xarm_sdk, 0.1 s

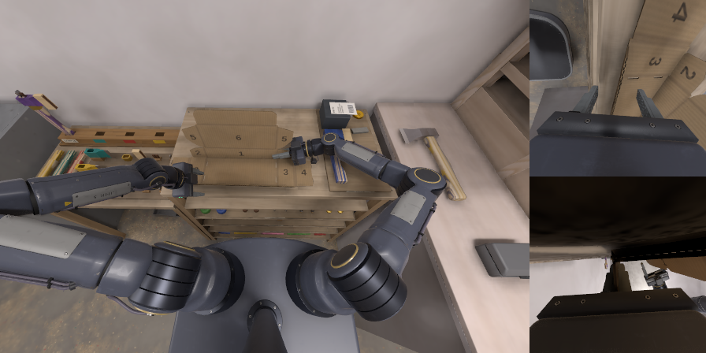R 529 -37 29, 1 94 -35, -100 1 1, 3. L 382 250 43, 35 -29 -89, 94 10 33, 70. Base. Head 1 60. Camera 40 1 693, 50 1 -86, 2 -100 0
right.set_servo_cartesian([529.2, -36.6, 28.7, 178.8, 69.6, -91.7])
right.set_gripper_position(21)
left.set_servo_cartesian([381.5, 249.9, 42.9, 159.7, 17.7, 89.7])
left.set_gripper_position(544)
base.move(0.0, 0.0, 0.0)
head.move(0.9, 59.8)

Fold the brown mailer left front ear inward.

right.set_servo_cartesian([529.3, -36.1, 28.7, 179.9, 69.8, -90.7])
right.set_gripper_position(0)
left.set_servo_cartesian([383.5, 275.2, 43.4, 163.0, 26.6, 89.6])
base.move(0.1, 0.0, 0.0)
